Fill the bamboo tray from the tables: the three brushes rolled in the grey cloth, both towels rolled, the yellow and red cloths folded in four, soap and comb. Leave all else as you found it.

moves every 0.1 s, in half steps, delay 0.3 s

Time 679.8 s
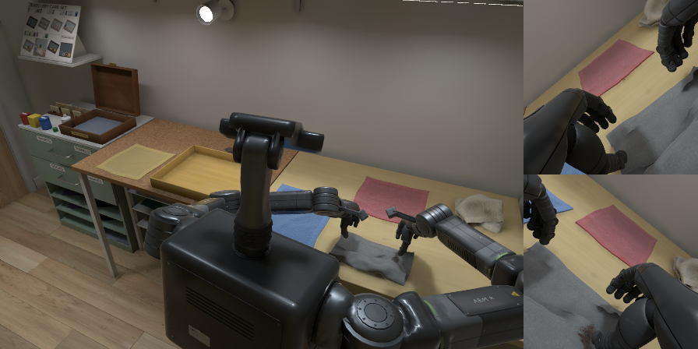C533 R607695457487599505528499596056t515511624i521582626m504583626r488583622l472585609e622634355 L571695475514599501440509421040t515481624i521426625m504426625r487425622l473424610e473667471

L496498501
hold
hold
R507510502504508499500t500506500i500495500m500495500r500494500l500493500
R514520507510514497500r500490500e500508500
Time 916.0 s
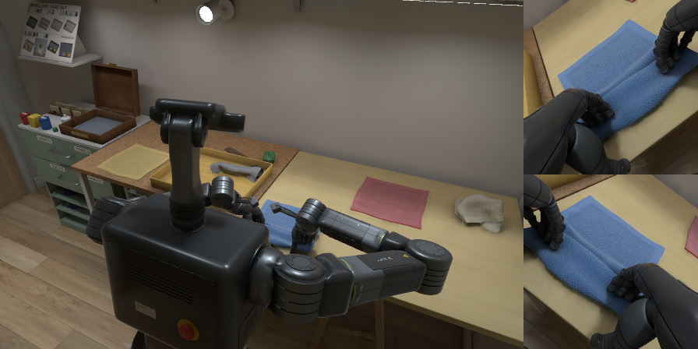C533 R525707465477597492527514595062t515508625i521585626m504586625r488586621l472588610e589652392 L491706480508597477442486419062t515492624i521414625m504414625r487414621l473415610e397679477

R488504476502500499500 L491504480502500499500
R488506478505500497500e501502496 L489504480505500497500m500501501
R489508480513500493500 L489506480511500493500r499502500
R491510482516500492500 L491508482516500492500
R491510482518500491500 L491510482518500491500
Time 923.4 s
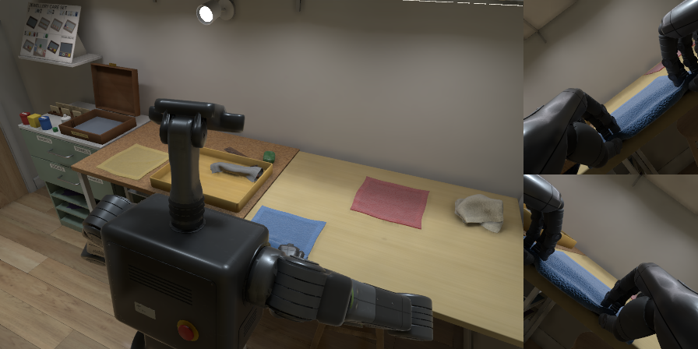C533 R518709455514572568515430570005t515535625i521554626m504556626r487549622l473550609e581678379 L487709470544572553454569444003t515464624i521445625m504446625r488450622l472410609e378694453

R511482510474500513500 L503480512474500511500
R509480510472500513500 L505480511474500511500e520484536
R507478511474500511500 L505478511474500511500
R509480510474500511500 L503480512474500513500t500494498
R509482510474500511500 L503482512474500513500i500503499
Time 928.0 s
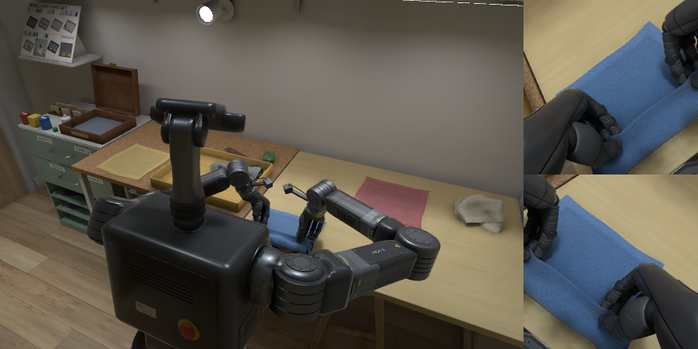C533 R530707476468591474524535591004t515535625i521554626m504555626r488548622l473550609e585650401 L498706491500591459444465424003t515464624i521446625m504446625r488450622l472410609e409677480

hold
hold
R500498500506500498500t500503500 L500498500505500497500t501495499
R500498500512502497500t500497500i500504501m500505500r499508501l498507501 L500498500511498493500t501501500i500496500m500495501r499494501
R500498500514502496500t500487500i500516501m500515500r499521502l497520502 L500498500513498493500t500513501i500484501m500485501r498483502l501506501
R499498498514502496500t500481500i500524500m500522500r499532501l499528501 L500498500513498493500t500521500i500480500m500481500r499473501l501509501
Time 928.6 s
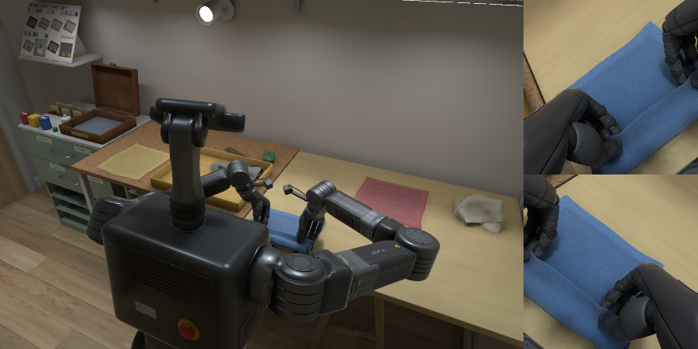C533 R530707476469592474524534591005t515535625i521554626m504555626r488548622l473550609e585651401 L498707492500591459444466424002t515464624i521446625m504446625r488450622l472410609e410677480

R498496501515502496500t500481500i500518499r500524500 L500498500513498493500t500520501i500479500m500480500r500477500l500507500
R500498500515502496500t500489499i500512498m500511499r501512498 L500498500512498491500t500512500m500487500r500486499l500501499
R500498500515502494500i500505499r501508498l502507498 L500498500514498490500r501494499l500499499
R500498500515502494500r501506498 L500498500514498490500r501495499l500501500
R498494501519500493500m500501500r501505499l501503499 L500496500518498491500l500501500
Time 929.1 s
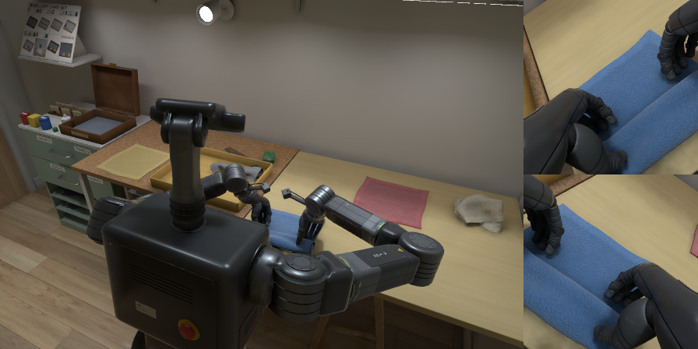C533 R531707477472595487527520594046t515515625i521576626m504577626r487577623l471578611e587652397 L499707493507595470444479420046t515484625i521423626m504423626r487424622l472418609e406679479

R498494501524500490500r500499500 L500494500524500490500r500498500
R498494501528500489500 L500492500528500487500
R498494501528500489500e504510484 L500494500528500487500r500501500
R498492501528500487500 L500494500528500487500
R498492501528500487500 L502494499528500489500
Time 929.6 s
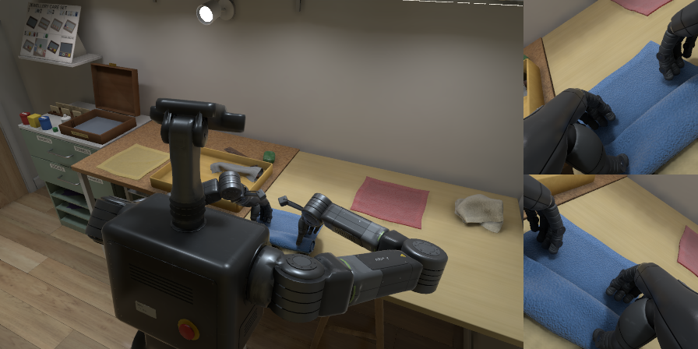C533 R531707478479598502529504596050t515514624i521579625m504579625r488582621l473582609e587654394 L499707494515598485443496418050t515486624i521421625m504421626r488419622l472418609e402681477

R498494501524500490500 L502492499524500490500
R498492501520500491500 L499490498520500491500
R498490501518500491500t499501501 L500490500518500491500
R498490501518500491500 L499490498518500491500
R498490501518500491500 L500490500518500491500
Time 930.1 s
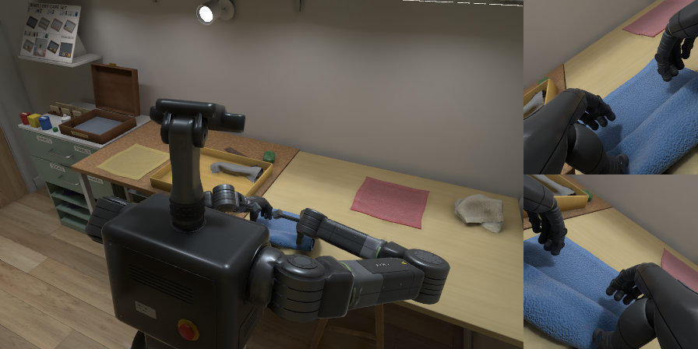C533 R531705479488596524528480594050t515514624i521579625m504579625r488580621l473582609e588657390 L500705495525597506444520419050t515486624i521421625m504421626r488420622l472418609e398684473

R498490501518500491500 L501490498518500491500
R498492499513500495500t500501500
R499496498 L499496498
Rt500500499
hold
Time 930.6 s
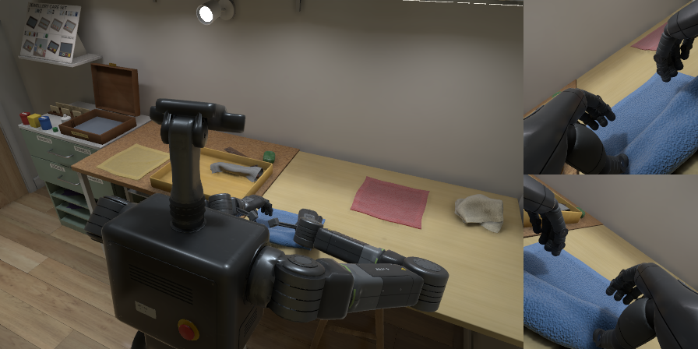C533 R531703480496592538526464590050t515514625i521579625m504579625r488580621l473582609e587661388 L501703495532592521446536424050t515486624i521421625m504421626r488420622l472418609e395687470

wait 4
L499496498
hold
hold
hold
R496492493491500504500t500497500i500503500m500503500r500503500l500503500 L497492495491500504500t500503500i500498500m500497500r500498500l500498500e503486512
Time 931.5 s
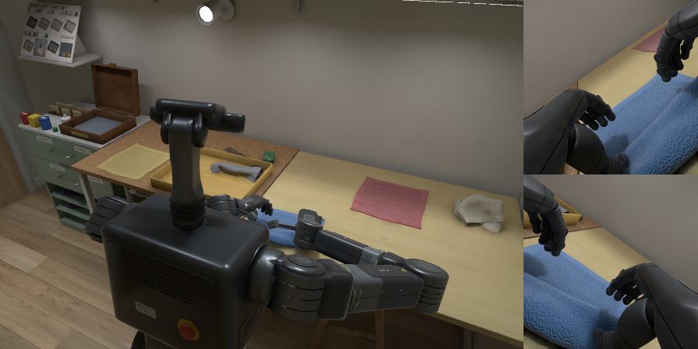C533 R532703480496592539526463589050t515514624i521579625m504579625r488580621l473582609e587662388 L501703495533592521446536424050t515486624i521421625m504421626r488420622l472418609e395687470

R493486489482500509500t500495500i500505500m500505500r500505500l500505500 L493488489482500509500t500505500i500495500m500494500r500495500l500495500e507478521
R493482487476500510500l500503500 L493482487476500510500
R491484488474500511500l500502500 L492484486474500511500
R491482488474500511500e505466517 L493482487474500511500
R491482488474500513500e503466518 L493484487476500512500
R493484487474500513500 L493484487476502512500
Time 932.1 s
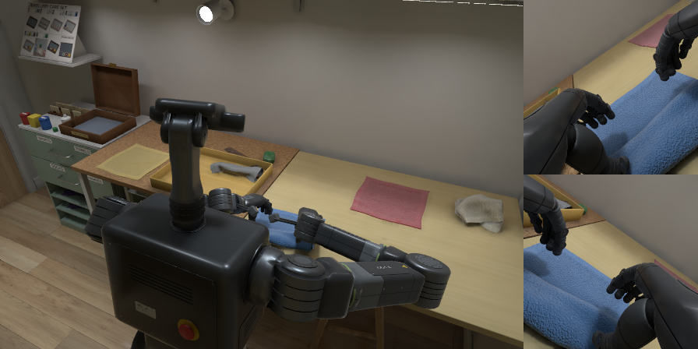C533 R531701479491595530527474593058t515510624i521583625m504583625r488584621l472586609e588658389 L500701493528595512445526421058t515489624i521417625m504416626r488416622l472414609e396684473

R493486487476500510500 L493486487476500510500
R494488491483500506500 L496488493483500506500
hold
L499496498
hold
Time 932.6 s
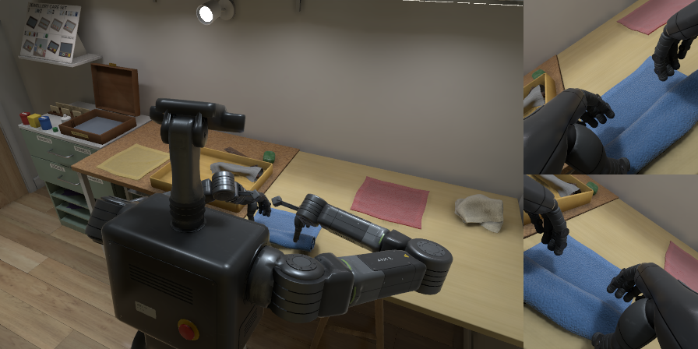C533 R528698475481598507529499596059t515509624i521584625m504584625r488585621l472587609e589651393 L498698489518598489443501418060t515490624i521416625m504415626r488415622l472413609e401680478

hold
R498506492509500496500t500506500i500495500m500495500r500495500l500495500 L494506491510500497500t500494500i500505500m500505500r500505500l500505500
R496512485516500492500 L489512482517500494500
R494516479522500488500t500506500i500495500r500495500 L485516473523500492500i500505500m500505500r500505500l500505500
R493514479522500488500t500505500i500495500m500495500r500495500l500496500 L487514472523500492500t500496500i500505500m500506500r500505500l500505500
R493516481522500488500i500498500m500499500r500496500l500496500 L487516474523500492500i500502500m500502500r500504500
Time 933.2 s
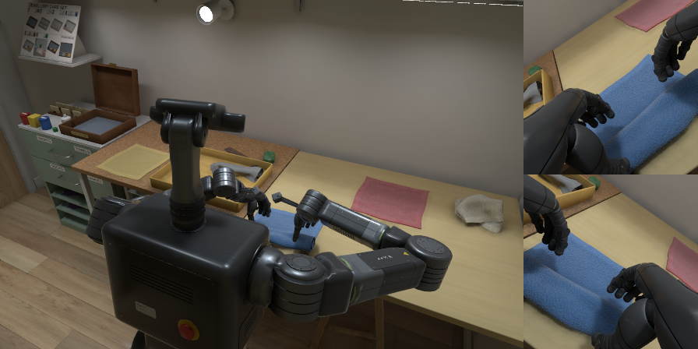C533 R528698474481598507529499596058t515510624i521583625m504583625r488584621l472586609e589651393 L497697489518598490443502418058t515490624i521416625m504416626r488416622l472414609e401680477

R495516483520500489500t501516497i500492499m500496499 L490518476522500490500t501484498i500508499m501505499
R496516486518500491500t500499500i500499500m501500500 L492518484518500491500t500499500i500501500m500501500
R496518491514500492500t501511498i500493499m500496499 L496518491515500494500t501489498i500507499m500505499
R497518495513500495500t500493502i500502501m500499501 L497518495513500495500t500506500i500498500m500500501
R497518497513500495500t500496501 L497518497513500495500t500505500m500499500
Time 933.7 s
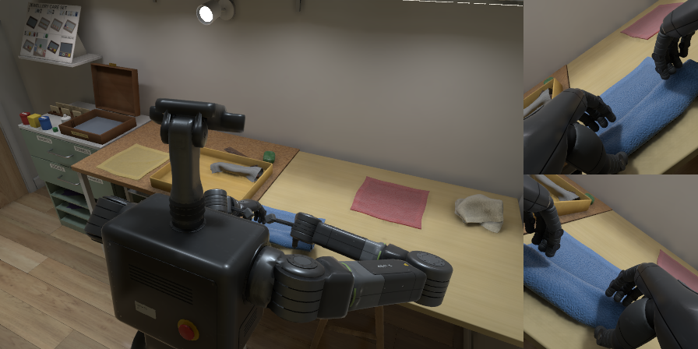C533 R527702470492596526528477593036t515524623i521574625m504576625r488576621l472578609e588659387 L494702483526596510444523420037t515477624i521426625m504424625r488423622l472422609e392686470

R499520496513500495500e496516491 L497518495511500495500m500498500
R499516496511500495500 L499516496511500495500
R499510496507500496500 L499512496
hold
hold
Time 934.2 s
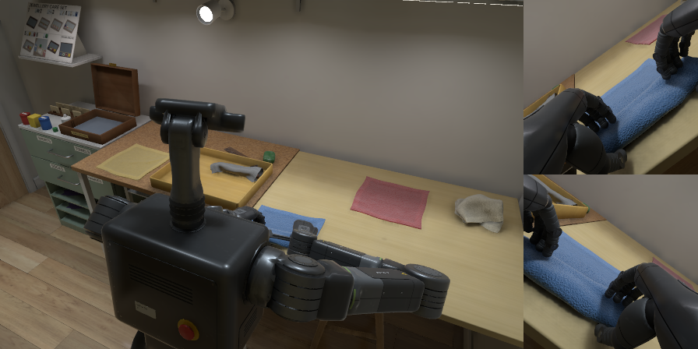C533 R527707470496593536526466590040t515519624i521575626m504575625r488576621l472578609e587663385 L494707483530593519446533423041t515481624i521425625m504425625r488424622l472422609e389689466

Rt500498500 Lt500501501
hold
R501500502502500499500t500504501i500493500m500494500r500495500l500495500 L500500500502500499500t500496500i500505500m500505500r500506500l500506500e499498502
R501502502504500499500t500510501i500488500m500488500r500489500l500489500 L501502504505500497500t500490500i500510500m500511500r500511500l500511500e496498501
R503502503505500497500t500511500i500487500m500488500r500488500l500488500 L502502506507500496500t500489500i500511500m500512500r500512500l500512500
R503502503507500496500t500512500i500488500m500487500r500488500l500488500 L502502506507498496500t500490500i500511500m500512500r500512500l501512500
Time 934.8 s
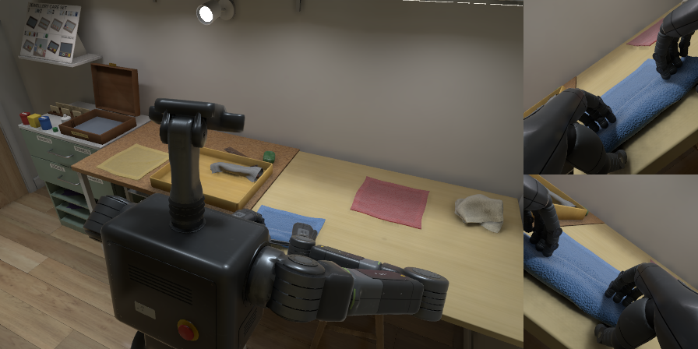C533 R527708469498592539526463589040t515520624i521575626m504575625r488576621l472578609e587664384 L494708482532592522446536424041t515480624i521425625m504425625r488424622l472422609e389690465

R505502505507500496500t500505499i500493499m500494499r500495500l500495500 L501500504507500496500t500491500i500510500m500505500r500505500l501506500
R505502503507500496500t500505499i500495499m500494499r500495500l500494500 L501500504507500496500t500497500i500504500m500505500r500506500l500505500
R505502503507500496500i500495499m500497499r500493500l500494500 L502500506507500496500t500496500i500505500m500504500
R505504503507500496500t500510497i499492498m500496498r500491500l501492500 L502502506508500498500t500498499i500503499m500502499r500506500l500505500
R505504505507500496500t500516496i499490497m500495498 L502502506508500498500t500491498i500506499m500502499r500506500l500505500
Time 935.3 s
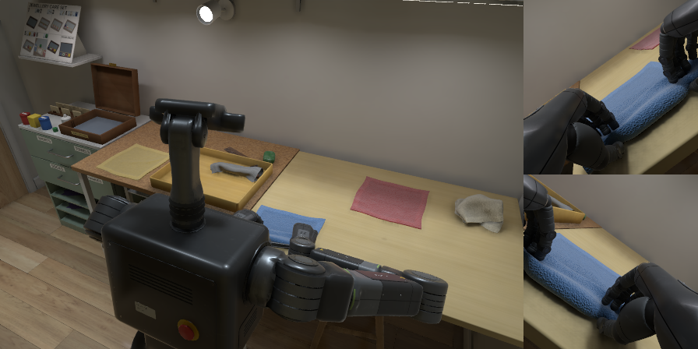C533 R528708471500590544524458587017t516529625i521561626m504561626r488562622l472563609e587666384 L495708484534590527447542426014t515468625i521439626m504438626r488438622l473438609e388690464

R507504504507500496500t500517495i499490497 L502502506507500496500t500485495i499509497m500504498r500506500l500505500
R507504502505502497500l500499500 L499502504505500497500t500484495
R504504501i500491497m501496499l500499500 L499502502i499509497
hold
Rt499510497r500498499
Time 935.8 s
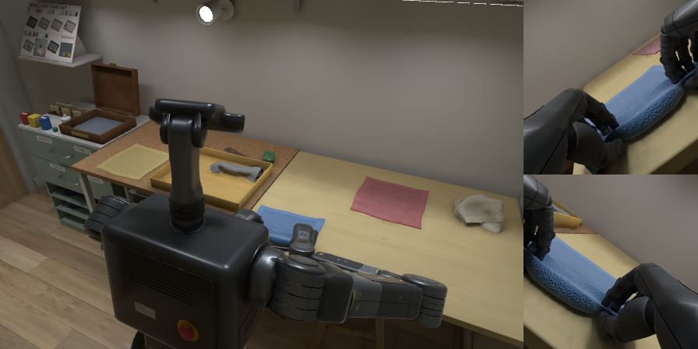C533 R528709472502587549522451584006t518537623i521558626m504558625r487554622l473555609e586667382 L496709485537587532449548429009t517465624i521441626m504441625r487445623l472444609e387691463

Rl500499500 Lr500502499
Rr500497500 Lm500504499
hold
hold
Rt498509497 L497502503500498500500
Lt500488496
Rt498508497
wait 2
Lt500489496
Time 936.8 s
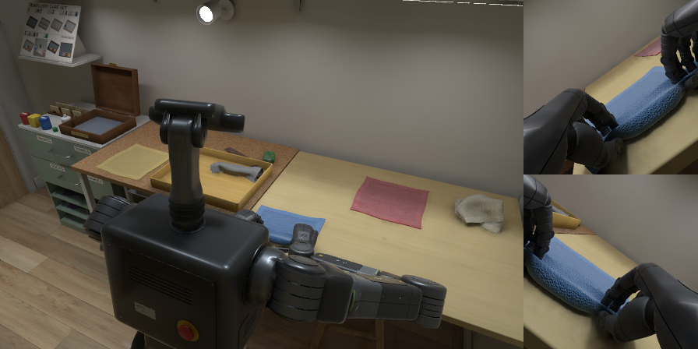C533 R529709472503586550523450584006t518537623i522558626m505558625r487553623l473553609e586668382 L496709485538586534449550430008t516464624i521441626m504442625r487446622l472445609e387691462

Rt498510497
R504500501497500503500 L499498504497500503500
R505494503491500504500m500496498 L500492506491500504500t500488496
R506488507485500506500 L503486510487498507500
R506484507483502506500t498509497 L503482510486498508500t500487496
R506480507483502506500 L503480510484500508500
R505480505485500506500t498508497m500497499 L502478508483500506500
R506480507484500508500i499492498e508466514 L503480510482500509500t500488496l501501500
R509480510480500509500 L505480513480500509500t500489497
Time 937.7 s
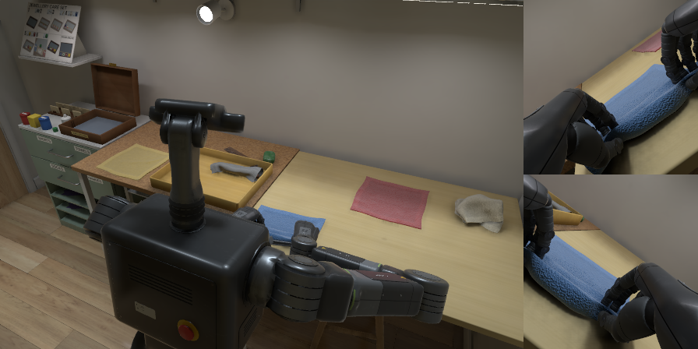C533 R529707473499591542525459588005t518537623i522557626m504557625r487552623l473553609e587664385 L496707487533591526447541426008t516464624i521441626m504442625r487446622l472445609e390689467

R510480514476500510500 L506482515478500512500i500508498
R510482516474500511500t498508498l500499500 L506482517476500512500t500490497e527472532
R510482516474500511500t498507498i499494498 L506482517474500513500t500490497r500502500e527470532
R510480516476500510500t498506498 L506480517474500511500t499492497i500507498l500501500
R510484516476500510500t498505498i499495498r500498499 L506484517476500510500t499494498i500506498m501502499
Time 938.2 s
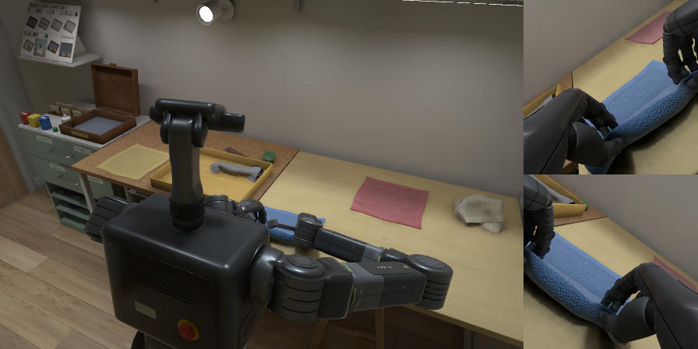C533 R530703475493596529527474593005t518536623i522556626m504557625r487552622l473553609e589658388 L497703489527596512445526421008t516465624i521441626m504442625r487447622l473446609e395685472

R511488518476502510500t498504499 L506488517476500510500t499495499i500505499
R511492518478502510500t498503500i500496499m500498500 L507492519478500510500i499504499m500501500
R511494518478500510500t498504499 L507494519478500510500
R511494518478500510500t498505499 L507494519480500509500t499494499
R509494518478500510500r500498500l500499500 L507492519478500510500t499495499r500502499
